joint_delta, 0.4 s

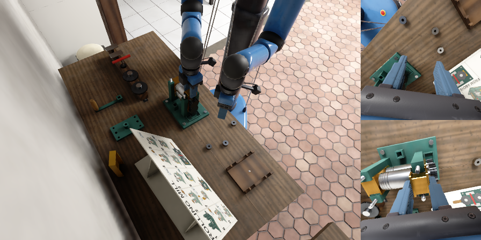R joints -37 15 93 0 -107 55, 434 49 171, 0 0 -100, 31 95 0, 32. L joints 0 3 112 0 -114 -70, 441 214 191, 1 0 -100, 94 34 1, 53. Torso joints 833. Base. Camera 909 389 880, -41 -34 -85, -62 78 -1

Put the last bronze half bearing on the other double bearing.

R500498494500509500468 B500500500
